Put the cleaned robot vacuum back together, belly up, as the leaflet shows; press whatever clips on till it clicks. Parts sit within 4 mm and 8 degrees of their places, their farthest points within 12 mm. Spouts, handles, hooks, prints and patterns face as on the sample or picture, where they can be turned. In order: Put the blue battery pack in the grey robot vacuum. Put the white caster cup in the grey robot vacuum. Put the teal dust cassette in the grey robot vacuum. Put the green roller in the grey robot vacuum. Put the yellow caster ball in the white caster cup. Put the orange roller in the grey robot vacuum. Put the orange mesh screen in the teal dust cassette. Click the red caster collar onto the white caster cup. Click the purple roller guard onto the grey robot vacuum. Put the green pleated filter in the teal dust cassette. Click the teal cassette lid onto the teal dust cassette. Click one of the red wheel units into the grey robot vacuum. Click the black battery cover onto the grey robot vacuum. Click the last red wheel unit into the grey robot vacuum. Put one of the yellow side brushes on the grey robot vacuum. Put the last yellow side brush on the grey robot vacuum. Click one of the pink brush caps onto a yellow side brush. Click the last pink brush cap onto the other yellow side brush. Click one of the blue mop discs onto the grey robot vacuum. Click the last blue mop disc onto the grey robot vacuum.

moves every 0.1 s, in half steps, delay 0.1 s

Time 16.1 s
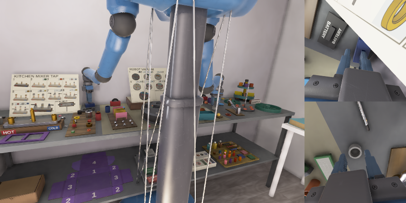C516 R639595580500600500598500521043e593545516 L376591558500600500440500580024e426528496

R500524500 L491518520500524500500
R500514500 L493520513500514500500
L499522504
L501514498
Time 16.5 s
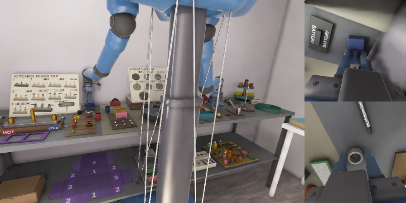C516 R639600581500600500598500521043e593545516 L374595563500600499454501589024e422521502

L500504500
hold
R500500500500500500478 L500500500500500500476
hold
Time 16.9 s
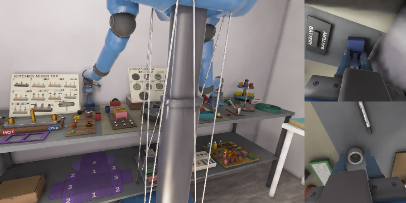C516 R639600580500600500598500521043e593545516 L374597563500600499454501589024e422520502

hold
hold
hold
hold
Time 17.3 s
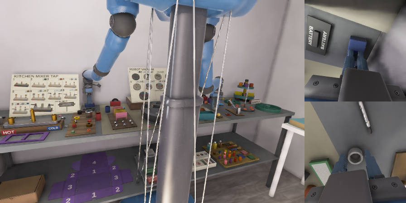C516 R639600580500600500598500521043e593545516 L374597563500600499454501589009e422520502

hold
hold
hold
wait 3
R500462500 L500464500
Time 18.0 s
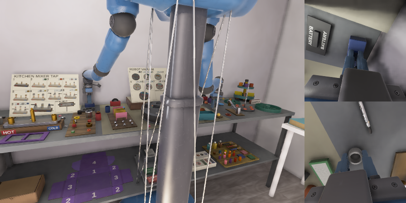C516 R639600580500600500598500521033e593545516 L374597563500600499454501589009e422520502

R500424500503500499500 L500428500
R500404500506500496500 L500402500500502500500
R501402498508500494500 L506394496500506500500
R504410501514500490500 L526402480500518500500
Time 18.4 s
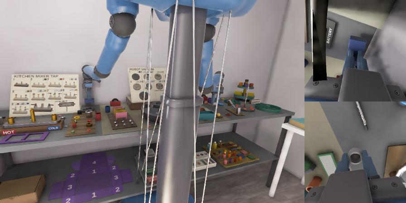C516 R639584581502600503598497521033e593545516 L374581563500600499455501589009e424523500

R505428504517500487500 L551426465502528501500
R502462501512500491500 L561460458508530507500
R502488501 L564486457517528512500
L570498453518528515500
